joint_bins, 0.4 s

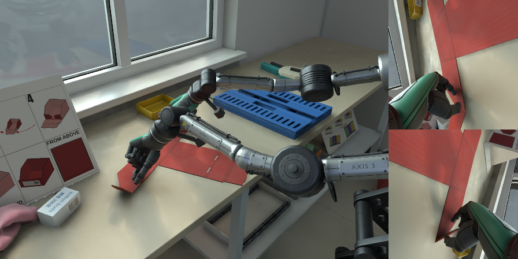R joints 75 4 -44 38 19 -63 -37, 754 -168 824, 24 -64 -73, 67 66 -35, 23, tips 15 18 125, 15 70 125, 6 43 72, -10 40 65, -21 39 59. L joints 74 7 -42 42 19 -65 -38, 749 182 826, 23 64 -73, -67 65 36, 10, tips 16 -28 124, 17 -61 123, 6 -45 63, -10 -43 56, -22 -42 51. Torso joints 202. Base. Camera 332 792 1410, 32 -80 -51, -93 -37 0

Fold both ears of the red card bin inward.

126 129 146 126 135 133 161 43 128 136 127 129 122 127 128 128 129 128 128 128 128 128 128 126 129 147 125 135 133 160 52 127 134 130 127 120 130 128 129 137 128 130 136 128 129 134 128 128 128 128
